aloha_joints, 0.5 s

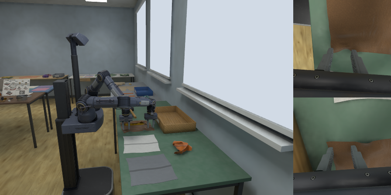R joints 24 75 55 67 -78 78 -53, 602 -168 40, 0 0 -100, -100 -2 0, 38. L joints -63 74 -25 81 17 45 -51, 382 -173 40, 0 1 -100, 100 2 0, 38. Torso joints 595. Base. Camera 312 -1622 688, 17 95 -25, 99 -17 0
[-1.103, 1.283, -0.442, 1.420, 0.296, 0.787, -0.885, 0.35, 0.411, 1.314, 0.964, 1.170, -1.358, 1.356, -0.933, 0.34, 0.595, 0.000, 0.000, 0.000]

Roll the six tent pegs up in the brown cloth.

[-1.087, 1.318, -0.428, 1.417, 0.299, 0.741, -0.888, 0.35, 0.404, 1.348, 0.942, 1.136, -1.369, 1.329, -0.949, 0.34, 0.595, 0.000, 0.000, 0.000]
